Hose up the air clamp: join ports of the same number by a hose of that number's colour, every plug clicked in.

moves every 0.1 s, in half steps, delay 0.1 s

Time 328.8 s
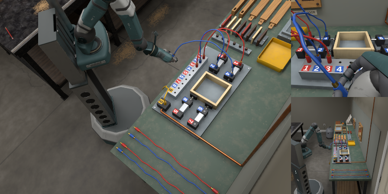C560 R494789476549574546560509420002t517534606i518557608m507545563e430664476

R573480452498510467500
R576504448504514466500
R576516446506514465500
R563526452508512469500
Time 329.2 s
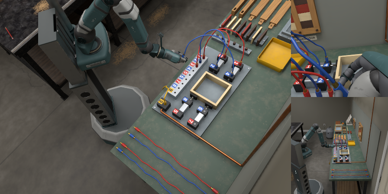C560 R513783464570559540554492416002t516534606i519557608m507545563e439673470

R545538465510510475500
R524542478513508484500
R510540488512506490500
R501536494511504494500
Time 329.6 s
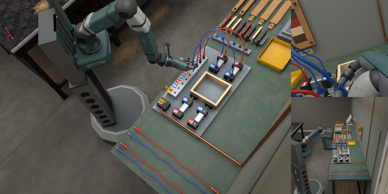C560 R522789458581545538547491412002t516535606i519557608m507545563e447685467

R498534498511504496500
R498526498508504499500
R500512498504502499500
hold
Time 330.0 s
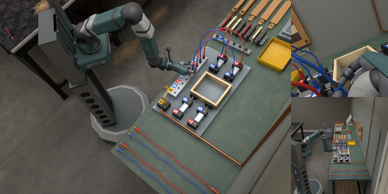C560 R522796457583539539544496410002t516535606i519557608m507545563e451693465

hold
hold
hold
hold
R501502506507500497500t505520489
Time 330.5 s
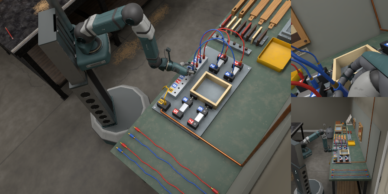C560 R522796457584539539544496410002t516535606i519557608m507545563e451693465

R502504511511502494500
R501504508509502495500
R500504502
R500508500
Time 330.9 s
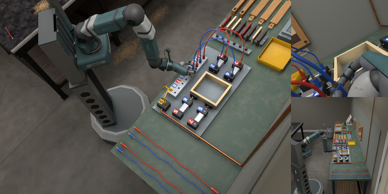C560 R522797459585534540543500410001t517535605i519557608m507545563e452695466

R500512500
hold
R500502500
R500500500500500500500
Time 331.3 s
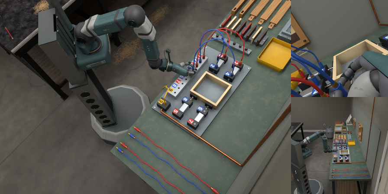C560 R522798459585534540543500410001t517535605i519557608m507545563e453696466

hold
hold
R498506498
R497512495
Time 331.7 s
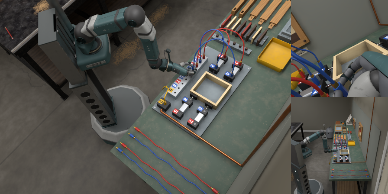C560 R522799459585534540543500410001t517535605i519557608m507545563e453696466

R497516495
R495516495
R494514497
R494510497500500502500
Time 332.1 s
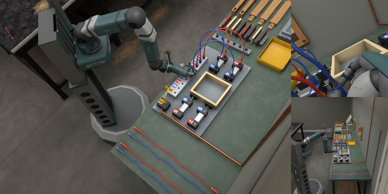C560 R522800458585534540542500409002t518535605i519557608m507545563e454698465

R496508499
hold
hold
R498504500t502515493i503484488
R500498500500500502500t501505498i501494497
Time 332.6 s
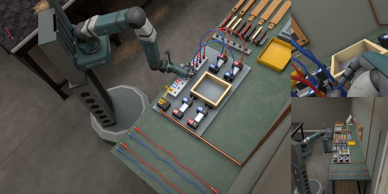C560 R522800458585534540542499409002t519534605i519557608m507545563e454698465

R498488500497500508500t500499500i500501500
R498478500496498511500t500496501i499503500
R498474500494498511500t500495501i499504500
R496480499494498511500t500494501i499506499m500499505
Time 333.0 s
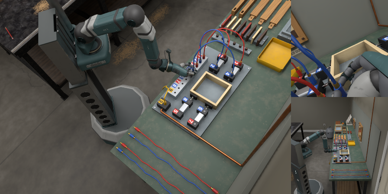C560 R522799458583539540543500410004t518533606i519559609m507545563e452694466

R498490500t499498500m500499506
R502496500500500502500t500500499i500503499m500500506
Rm500500506
Rt500501500m500500505
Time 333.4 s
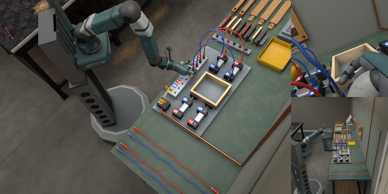C560 R521796458581544540544500410011t518529606i518565608m507544569e449689466

Rt500505500i501495500m500499505
R502500502i500495500
R503500505
R502500502500500500500t500502500i500495500
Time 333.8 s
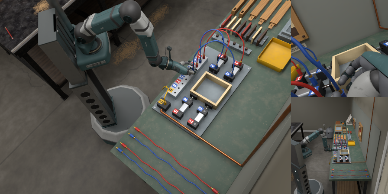C560 R522796458581544540544500410004t518533606i518561608m507543574e450689466

Ri501495500
R500500500t500502500
Rt500503500i501495500
Rt500499500i500499500
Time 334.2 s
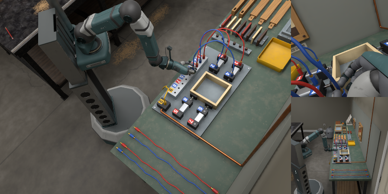C560 R522796458580544540544500410000t518535606i519556608m507543574e450689466

Rt501505497i501494497m500500498
R500506500t501513493i502488492m500500497
R500512500t502517490i503484489
R500520500i503485490m500500497
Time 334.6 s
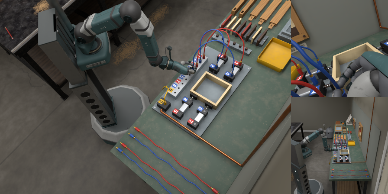C560 R522796458581544540544500410000t518536605i520554607m507543572e450690466

R498528502m500500497
R497534504t501515492m500500497
R497538504i503485491m500500497
R497532504m500500497
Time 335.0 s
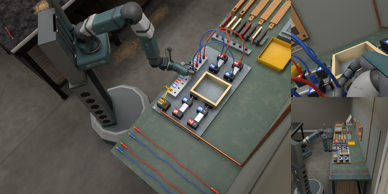C560 R522799458581543540544499410000t519537604i519554606m507543569e451692466

R495530505501500504500
R495530505m500500497
hold
R495528505t500514494i502486493m500500498
R498516502502500502500t499506500i501494498m500500501
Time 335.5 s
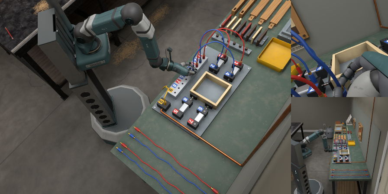C560 R522799458581543540545499411000t520537603i519554606m507543565e451693466

R496504497500500500500t496488508i497512506m500500506
R483494491500502498500t497479509i496526507m500499507
R468484484500504500500t497474507i496529506m499500506
R455462480497504506500t498483502i497521502m499501505
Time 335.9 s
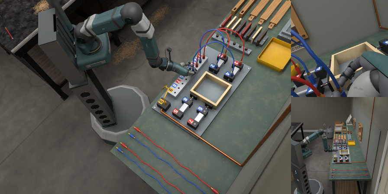C560 R521798457581544539544499410010t517529610i518564611m507543569e451691465

R447440478494504513500i499507500
R445426480491502519500
R444418482490500523500
R441418475489500527500i500499500
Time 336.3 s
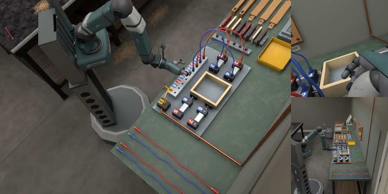C560 R508785452577555534542498409037t515512612i515583613m506544574e434670465

R438424469487500528500
R437438456487500530500
R437452444487502530500
R437468434487502530500
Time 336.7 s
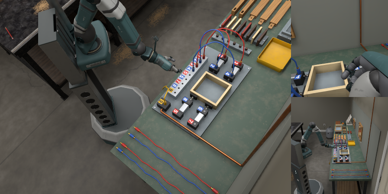C560 R494770444563572528542499409037t515512612i515582613m506544574e411653469

R436482426486502532500
R437494420489502530500
R440500416491502529500
R440502414491502529500
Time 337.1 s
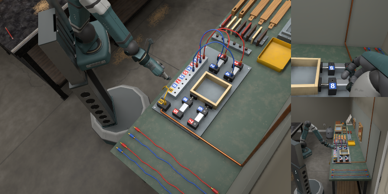C560 R479767428546587520540500408037t515512612i515582613m506544574e400650468

R438500412493500529500
R438502414497500530500
R438504412499500528500
R438506412499498526500
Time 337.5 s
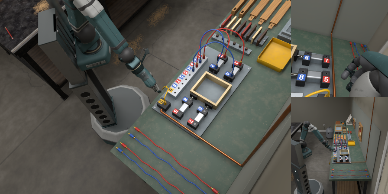C560 R468768412528594517540504408037t515512612i515582613m506544574e397649466

R436510414499496526500
R435524419502496525500
R436540424502496523500
R442558435503494519500
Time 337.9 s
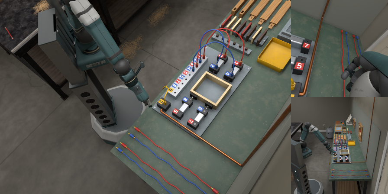C560 R454771395509598518540513409037t515512612i515582613m506544574e397652458

R447572446503494517500
R452582459502494513500
R459588470500494510500
R463586477501496508500
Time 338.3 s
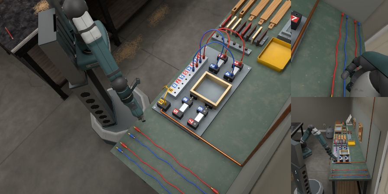C560 R442786383496598520542520412037t515512612i515582613m506544574e401659443

R469576480499496506500
R476558484499496504500
R484542489499498504500
R491520494
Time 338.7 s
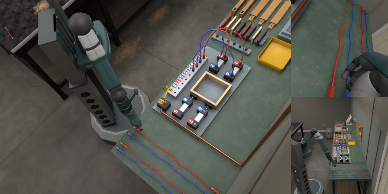C560 R436802379490597521544523413037t515512612i515582613m506544574e404669431

R496506499
R498500502500500500500
hold
hold
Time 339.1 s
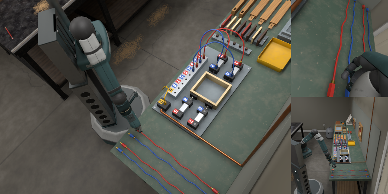C560 R435805378489597521544523413037t515512612i515582613m506544574e404671429

hold
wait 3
R516508489500498500500
R531516475500496500500
R543524463500496500500
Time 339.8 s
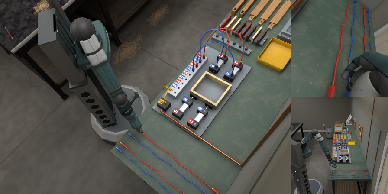C560 R437806377489597521545523414037t515512612i515582613m506544574e405672429

R548528458498496500500
R543530463
R533528471498498500500
R519524485
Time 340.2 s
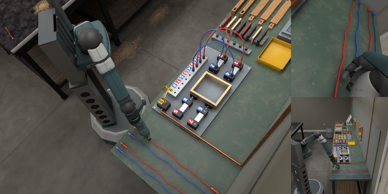C560 R446813368489597520547523415037t515512612i515582613m506544574e411680424

R505520497
R485512514
R467504529500504500500
R452502542500506500500
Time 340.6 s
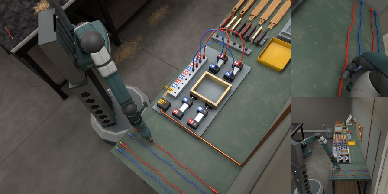C560 R446816369489597519548522415037t515512612i515584613m506544574e412684422

R447504549500506500500
R444502551502506500500
R442502551502506502500i500498500
R442504551502506500500i500497501
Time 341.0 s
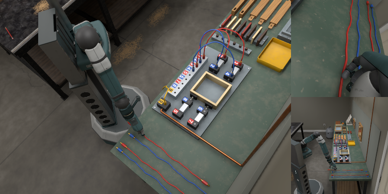C560 R433816380491598519543522413037t515512612i515583613m506544574e407677424

R445502549502506500500
R452502540502506500500
R464504530
R479504517504502503500
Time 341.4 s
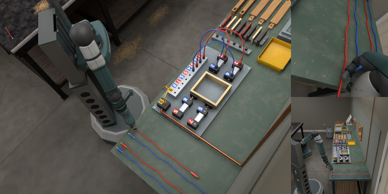C560 R425816388492598519540521411037t515512612i515583614m506544574e404674425

hold
R495504505502502500500i500497500
R495504503
hold
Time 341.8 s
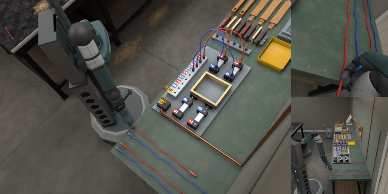C560 R423816389492598520539521411037t515512612i515582613m506544574e403674426

hold
hold
hold
R493486507502502500500t501510494i501490494
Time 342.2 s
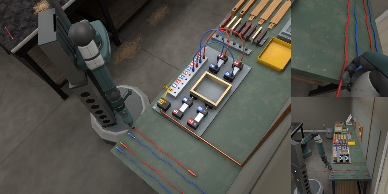C560 R423816389492598520539522411036t515512612i515581613m506544574e403674425

R486472508504506501500t502512494i502489494
R481482505509516497500
R477502504511524496500t501504498i501494499
R473514501513528496500
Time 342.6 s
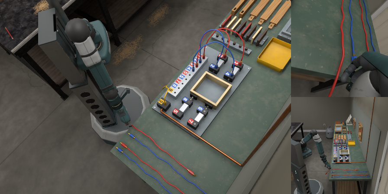C560 R420813391495597526529526408019t517523606i517570607m506544574e400671427

R473518501513530496500
R473520503513530496500i500499500
R473520503513532496500t500502500
R473520501513532496500t500503500
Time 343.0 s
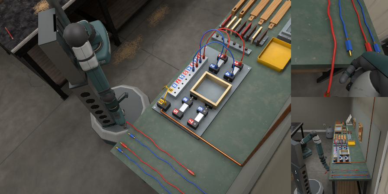C560 R415817391504594534511534406018t517523606i517568608m506544574e398673424

R471520503513530498500t500501500i500498499
R471520503511530498500t501504499i501494498m500500497
R473518501511530498500t501501500i499500500m501500500
R475518504511528498500t500501500i499502500m500500501
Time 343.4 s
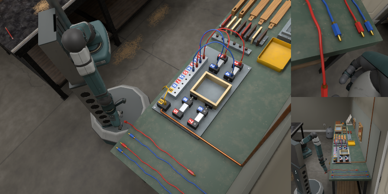C560 R409821392517590541487543411012t517527606i518564607m506544573e394677420

R477516504508524499500m500500502
R484512501506518499500i500501500
R488508500504514499500
R492504501
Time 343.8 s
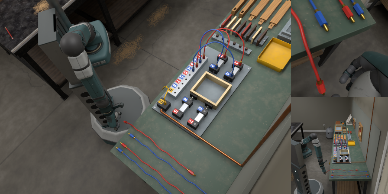C560 R406824393524587542474548416014t517527606i517568607m506544574e392679417

hold
hold
hold
hold
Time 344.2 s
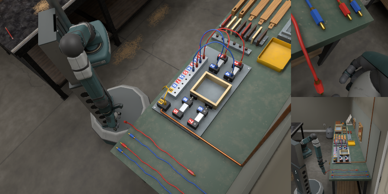C560 R405824393524587542474548416014t517527606i517567607m506544574e392679417

R508514503494502497500
R515530505487504496500
R523538506487502496500
R528536505489500496500
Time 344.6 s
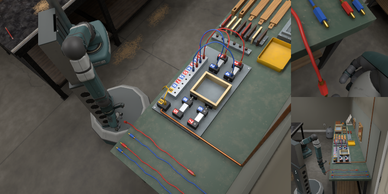C560 R408830394527589536474543413014t517527606i517567607m506544574e395684415

R528530503492496497500
R526520503496494499500
R516510503500496500500
hold
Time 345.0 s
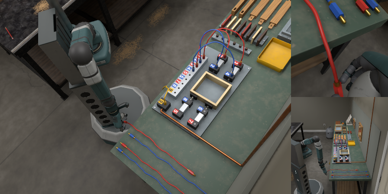C560 R413834394527590534477540411014t517527606i517567607m506544574e399689413

hold
R502500500t500505500i500495500
R502502498498500500500
hold
Ri501495500
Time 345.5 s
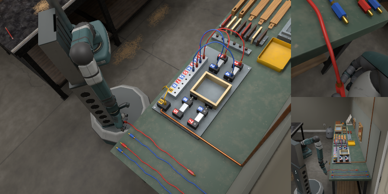C560 R414835394527590533478540411009t517530606i518564608m506544574e399689413

Ri501495500
Rt501501500
Rt500502500i500495500
Rt501501500i499500500
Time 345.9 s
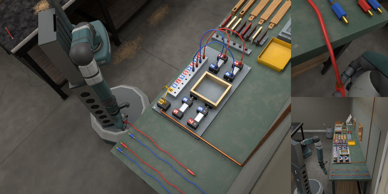C560 R414835394527590533478540411005t517532606i519559608m506544574e399689413

Rt500501499i500498499m500500499
Rt501503498i501497497m500500497
Rt500504498i501495497
Rm500500497
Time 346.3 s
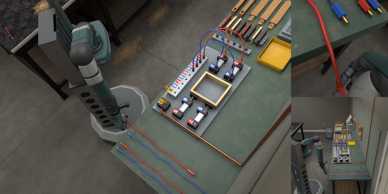C560 R414835394527590533478540411004t518533606i518559608m506544573e399689413

Rt500505499i501494498m500500497
Rt500507497i501492496m500500497
Rt501513493i503486492m500500497
Rt502521487i504480486m500500497
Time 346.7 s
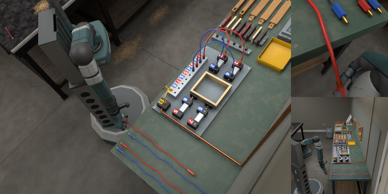C560 R414835394527590533478540411003t518533606i518558608m506544569e399689413

Ri505480486m500500497
Rt503522487i505479485m500500497
Rm500500497
hold
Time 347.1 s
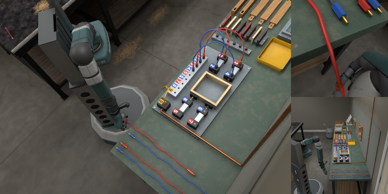C560 R414835394527590533478540411002t517534606i518558608m506544566e399689413

hold
R507476497498498500500m500501498
R512450492498496500500
R517424485498494500500
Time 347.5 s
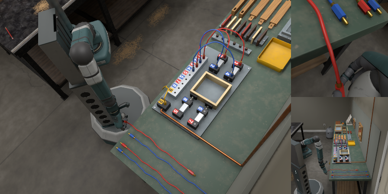C560 R415831393527590533478539410003t518534606i518558608m506544563e399684416

R521406483496492499500
R524398482496490501500
R526396480496488501500
R526394480496488501500
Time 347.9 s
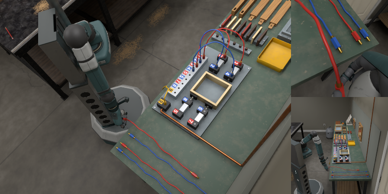C560 R418814390525591532483537408003t518534606i518558608m506545562e397672425

R524396480496488501500
R522396478494488501500
R522396478494488501500
R522396478495486503500
